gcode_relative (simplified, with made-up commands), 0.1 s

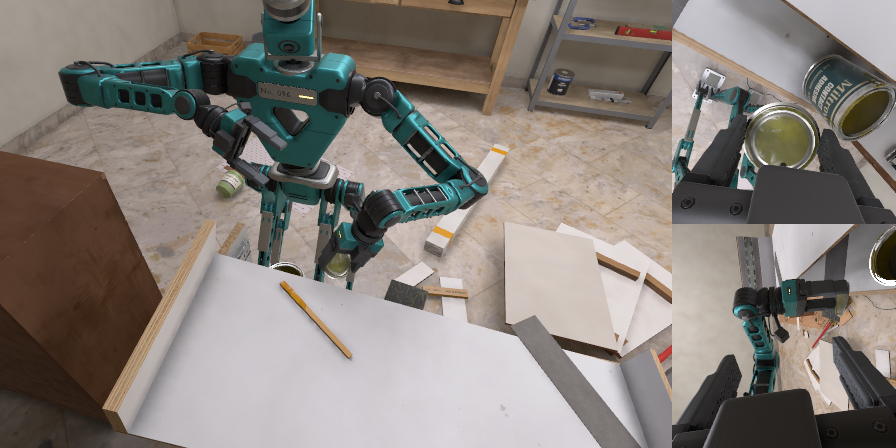R 337 47 339, 20 90 -40, 11 -42 -90, 94. L 392 220 129, 2 -41 -91, 43 -82 38, 73. Camera 976 353 846, -69 -17 -70, -26 96 3

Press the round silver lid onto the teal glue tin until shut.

T1 G91 G1 X-0.1 Y2.8 Z-3.2 A0.6 B-0.9 C0.5 S94.0
T2 G91 G1 X-3.3 Y-4.3 Z6.9 A-3.3 B2.0 C1.3 S63.4
